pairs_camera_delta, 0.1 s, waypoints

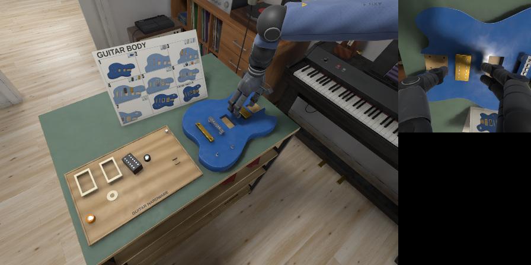R 190 -107 857, -5 59 81, -81 45 -38, 71, tips 0 -47 177, 15 45 178, -15 48 178. Base. Camera 699, 5 -59 -81

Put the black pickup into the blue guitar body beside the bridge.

position x=-76 y=+15 z=-56 rotation rx=+0.9 ry=-9.7 rz=-13.0 grip=+8 thumb thumb_x=+0 thumb_y=-5 thumb_z=+0 index index_x=+0 index_y=+5 index_z=+0 middle middle_x=+0 middle_y=+3 middle_z=+0 | base forward=+0 left=+0 turn_left=-0.1
